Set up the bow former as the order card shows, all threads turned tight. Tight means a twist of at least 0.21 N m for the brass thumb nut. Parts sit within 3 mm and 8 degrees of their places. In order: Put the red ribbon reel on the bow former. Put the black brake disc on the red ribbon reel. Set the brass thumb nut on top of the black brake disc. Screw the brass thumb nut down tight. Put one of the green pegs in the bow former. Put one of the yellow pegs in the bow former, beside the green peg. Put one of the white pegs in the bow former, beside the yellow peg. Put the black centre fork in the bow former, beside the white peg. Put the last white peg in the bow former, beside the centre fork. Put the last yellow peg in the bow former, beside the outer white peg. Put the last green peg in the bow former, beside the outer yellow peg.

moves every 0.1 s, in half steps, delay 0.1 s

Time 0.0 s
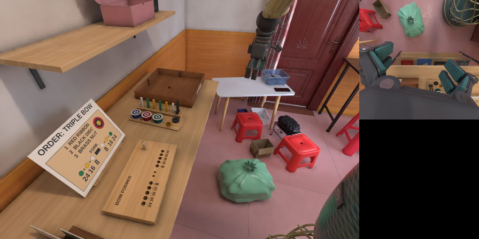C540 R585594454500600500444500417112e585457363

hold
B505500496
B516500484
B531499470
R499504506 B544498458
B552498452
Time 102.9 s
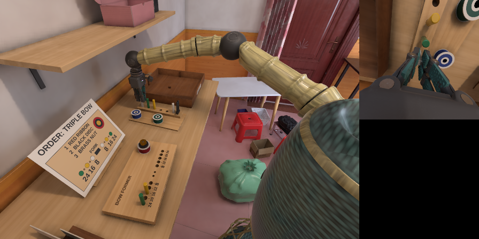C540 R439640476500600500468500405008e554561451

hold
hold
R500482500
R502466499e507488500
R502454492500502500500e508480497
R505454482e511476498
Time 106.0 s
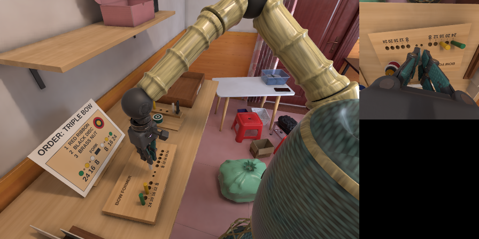C540 R467627354500600500444500417008e552515417

R500524471
R501520490
R500512500
R500506500
R500504500
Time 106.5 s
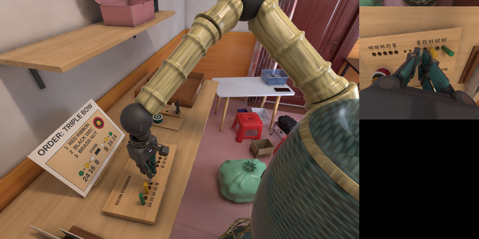C540 R467632346500600500443500418008e548515412

hold
R500502500
hold
hold
hold
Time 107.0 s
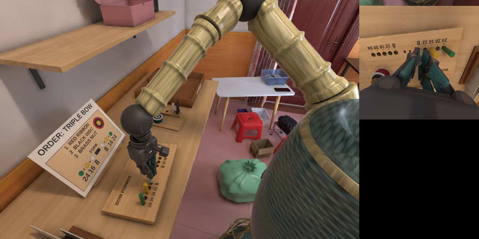C540 R467633346500600500443500418008e547515412

hold
R499502498
R499504498
R500508500
R500510500
R500510500
R500510500
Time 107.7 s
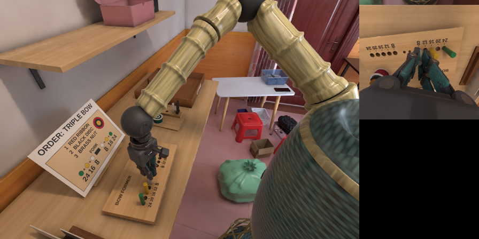C540 R467635346500600500443500418008e546516412

R502510499
R502510499
R499510498
R499510498
R500510500e497508507
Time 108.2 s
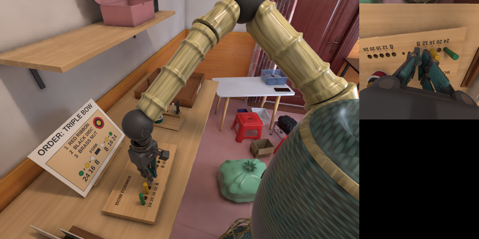C540 R467638345500600500443500418008e545517411

R500508500
R500508500
R500508500
hold
hold
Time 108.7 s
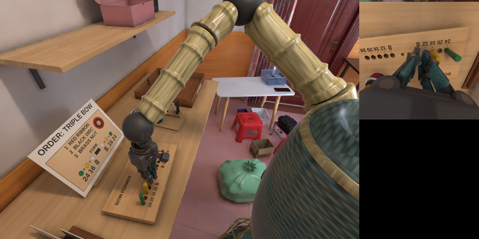C540 R467640345500600500443500418008e544518411

R500500500
hold
hold
hold
R500500500500500500511
hold
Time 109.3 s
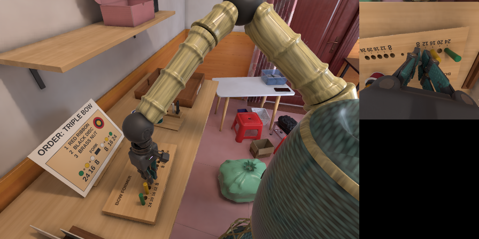C540 R467640345500600500443500418008e544518411

hold
hold
hold
hold
hold
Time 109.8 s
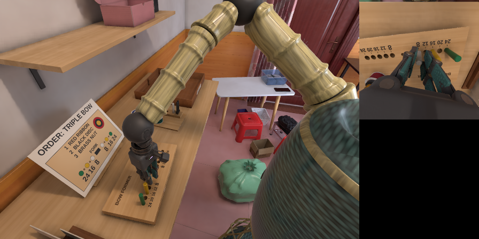C540 R467640345500600500443500418019e544518411

hold
R500482500
R501462502500498500500
R504442509500488500500e527488520
R506434520500476500500e534496538
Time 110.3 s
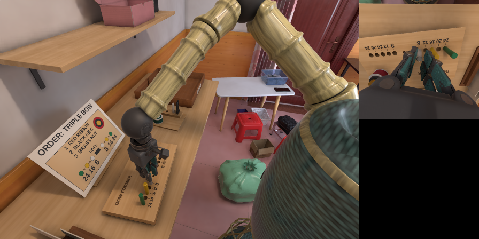C540 R467634346500600500445500417019e546516412

R508440542499468498500e542502551
R513452561499462498515e546508561
R514466574500462500500e549514566
R515478578500462500500e549520566
R517488582500462500500e547526565
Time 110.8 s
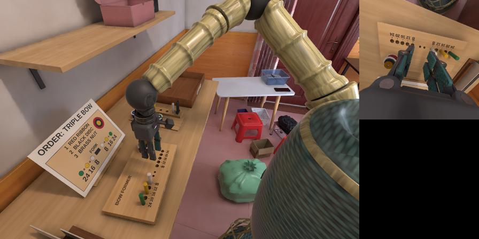C540 R470621361500600500474500403034e558517426

R518492584500462500500e547528562
R518494584500462500500e547528558
R517496582502464499500e546530553
R515496583502464499500e547530551
R518494584502462499500e549528550
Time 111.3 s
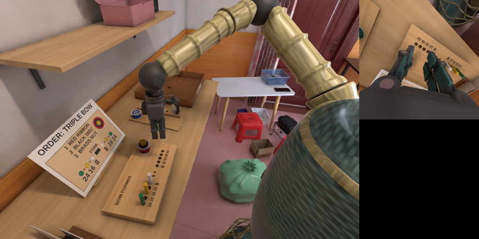C540 R475619384500600500510500400034e572525443

R518494584500462500500e548528545
R517494582500462500500e549528542
R517496582502462499500e546530539
R517496582502462499500e546528535
R518496584500462500500e548528534
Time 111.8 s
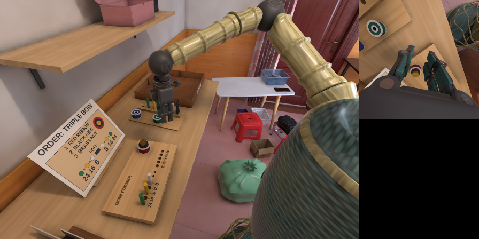C540 R480617407500600500545500411034e585533455

R518496584500464500500e547528532
R518498584502464499500e543530530
R517500582502462499500
R519504581500462500500
R520508580500462500500e541530523
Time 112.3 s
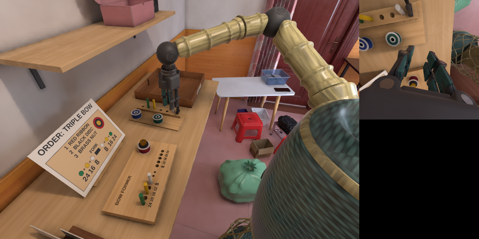C540 R485617430500600500573500432034e598541464

R520510582500462500500e538534523
R520512582500462500500e537532521
R519518578503464501500e534530519
R518522572503466501500e529526515
R514528551500478500500e519524511
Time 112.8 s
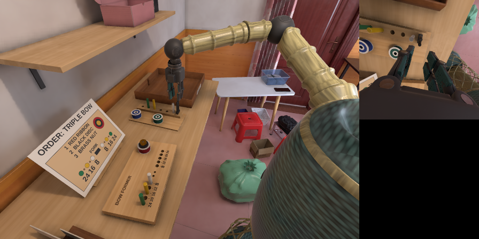C540 R492621454500600500593500464034e610552471

R507528529e508522509
R502520511
R500512500
R499506498
R499504498
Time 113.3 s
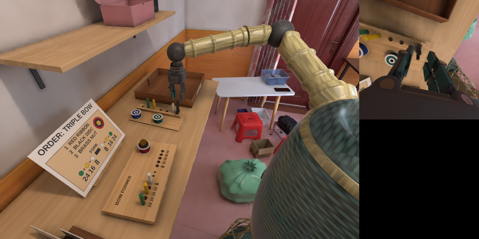C540 R493626458500600499595500468034e611555472

hold
hold
R500500500
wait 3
R500506496500500500488
R500514496
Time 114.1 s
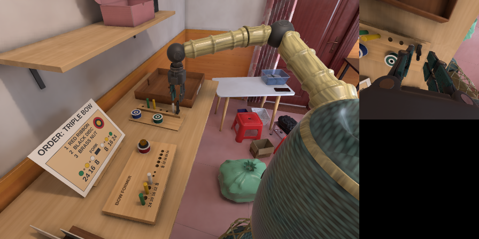C540 R493627458500600500595500468034e611555472

R498522497
R499526498
R499524498
R500520500
R500514500
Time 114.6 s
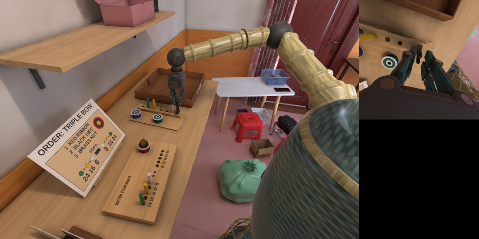C540 R492633457500600499595500468022e610557473

R500508500
hold
hold
R499500498500500500478
hold
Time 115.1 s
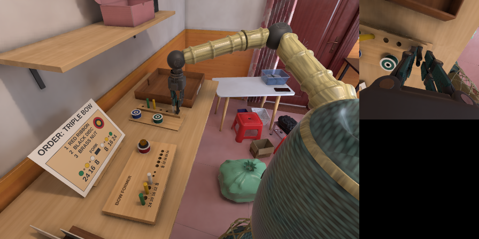C540 R492635457500600500595500468022e610557473

hold
hold
hold
hold
R500482500e502496499
R501464497e503490498
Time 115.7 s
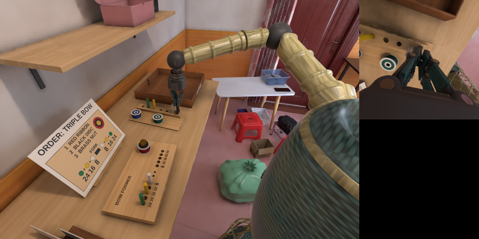C540 R492634457500600499595500468009e610557473

R498458489e500486496
R495464477502498499500e494486494
R489472453
R482480428500498500500
R479488409500496500500
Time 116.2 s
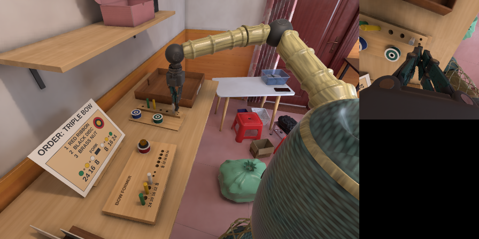C540 R490625448500600500595500469009e607552470

R476492399e454484484
R476496396500496500500e449488483
R476500396e448486481
R476502396498498501500e443486477
R478504395497496499500e442486476
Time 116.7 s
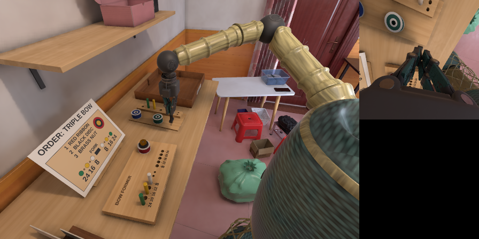C540 R484624422500600501596500471009e596548466

R476504396e441488474
R476502396500496500500e436488470
R478502395e435488466
R478502395500496500500e436486463
R476502396498496501500e434488459
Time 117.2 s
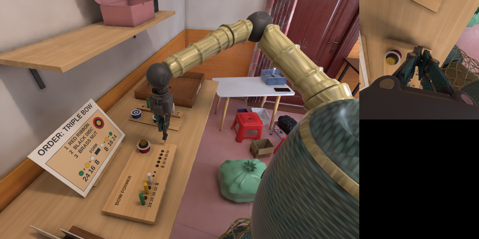C540 R477625391501600501597500475009e575544456

R476500396498496501500e434488457
R478498395e434488452
R479496397500498500500e434490450
R482498409500496500500e442492454
R484498423e452494459
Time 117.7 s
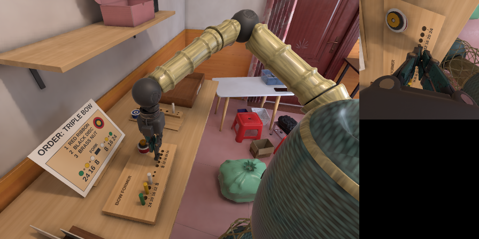C540 R471625366501600501597500478009e560541445

R489502445
R496506467498500501500
R497508485
R499508498
R500508500
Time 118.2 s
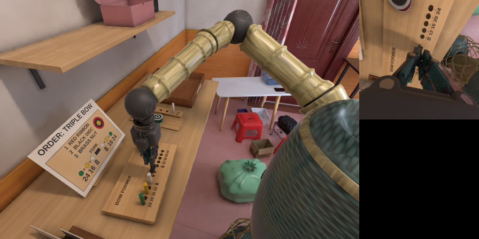C540 R469626355500600500598500479009e551540438

hold
R500502500
hold
R500502500
hold
hold
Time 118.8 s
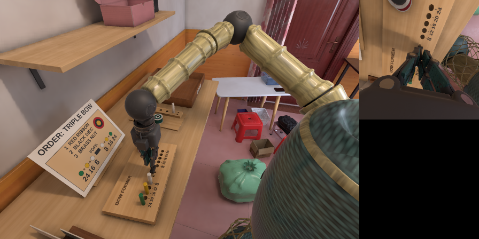C540 R469628355500600500598500479009e551540438

hold
R500500500
R500502500
R500506500
R500508500
R500510500
R500510500
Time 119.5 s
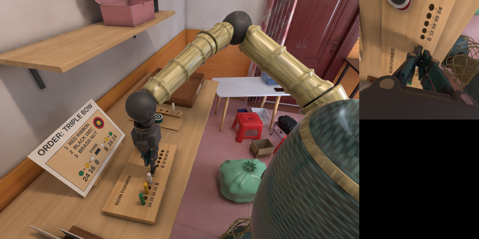C540 R469629355500600500598500479009e551541438

R500510500
R500510500
R502508499
R502508499e495510503
R500510500
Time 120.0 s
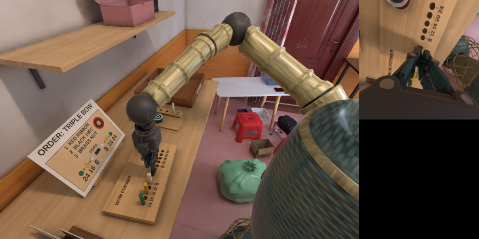C540 R469631355500600500598500479009e550542438

R500510500
R500510500
R499508498
R500508500
hold
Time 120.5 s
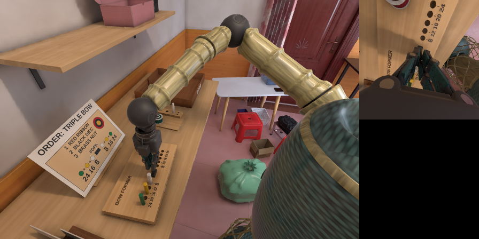C540 R469634355500600500598500479009e549543439

hold
R500500500
hold
hold
hold
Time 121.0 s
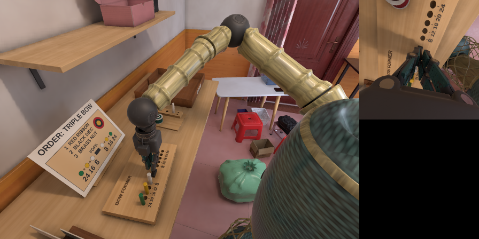C540 R469634355500600500598500479009e549543439

R499500498500500500511
hold
R500500500
hold
hold
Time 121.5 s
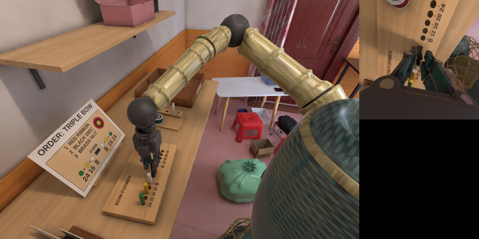C540 R469634355500600500598500479020e549543439

hold
R499484498
R500468500
R502462511e515486505
R503464524e524490515
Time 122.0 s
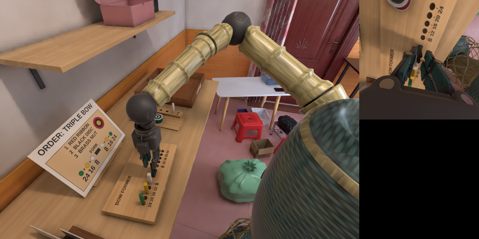C540 R469630356500600500598500479020e550541438

R506470551500502500500e536494527
R510478575500502500510e549500540
R515486593500504500500e559506548
R515494602e562510548
R515498605500504500500e562512545
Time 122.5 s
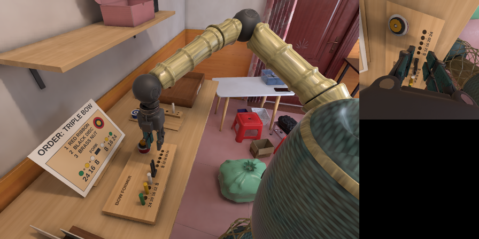C540 R472623374500600500597500476030e561540447

R515500605e560514542
R515502605502504499500e559516540
R515504605e557516537
R515506605500504500500e558518534
R518508605e557520533
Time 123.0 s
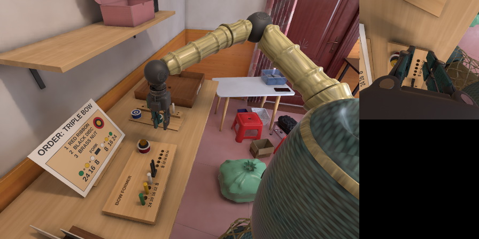C540 R476624403500600500596500474030e579545459

R519510604502504499500e554518529
R517508603e550516525
R517510603502504499500e546520523
R515510602e545520521
R517510603500502500500e542518518
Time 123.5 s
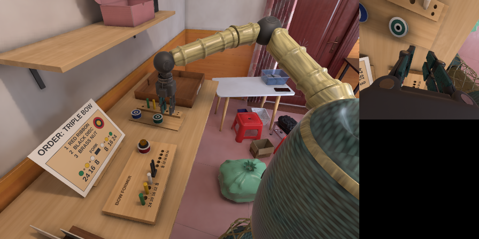C540 R481627432500600500595500470030e593550467

R515508602501504502500e539516516
R515508590e533516514
R514508577502502499500e524514511
R510510556502502499500e514512507
R504510533
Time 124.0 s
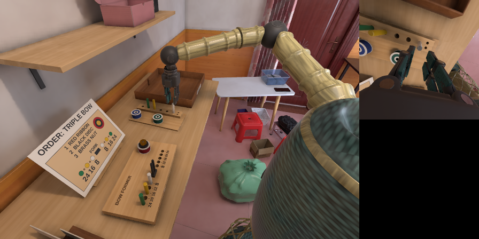C540 R486629457500600499595500468030e603555471

R500508514
R499508503
R499506498
R501504497
R501502497
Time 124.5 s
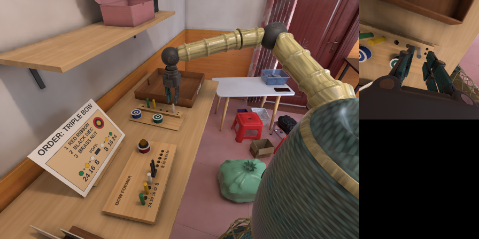C540 R486631460500600500595500467030e604557472

R499502498
hold
R500500500
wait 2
R499506498500500500496
R499514498
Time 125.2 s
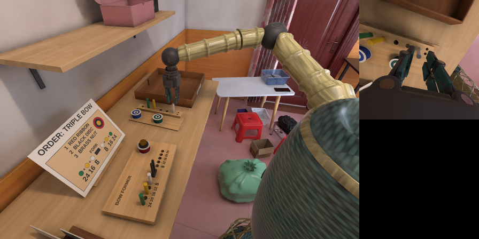C540 R486632460500600500595500467030e604557472

R501524497
R502528499
R500526500e498516504
R499520498e498516504
R499514498
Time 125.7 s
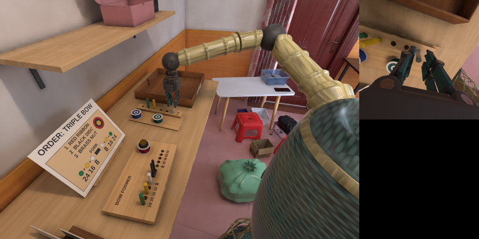C540 R486638460500600500595500468026e604559472

R500508500
hold
hold
R499500498500500500474
hold
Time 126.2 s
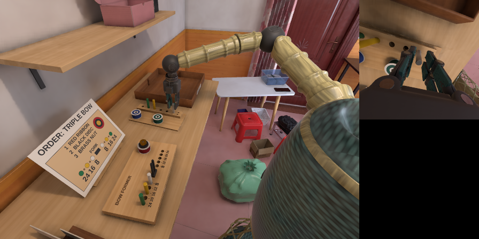C540 R486640460500600500595500467026e603561473

hold
R500498500
hold
hold
hold
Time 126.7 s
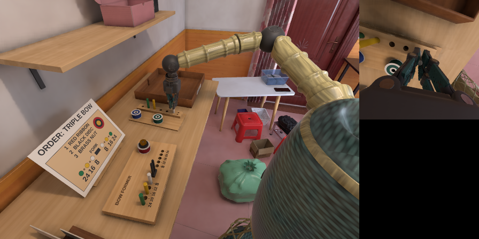C540 R486640459500600500595500467008e603561473

R500482500
R499464498
R498458489
R497466473500498500500e497486495
R493472448e488486493
